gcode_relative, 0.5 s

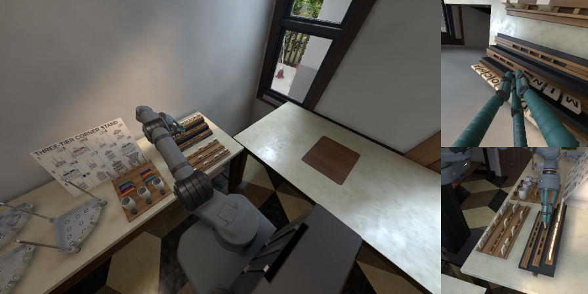R 741 -175 128, 7 -63 -78, -82 40 -40, 10. Base. Camera -1 118 824, 49 -42 -76, -65 -76 0

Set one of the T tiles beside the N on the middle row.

G91 G1 X2.0 Y-0.3 Z-9.6 A0.0 B0.0 C0.0 S7.9
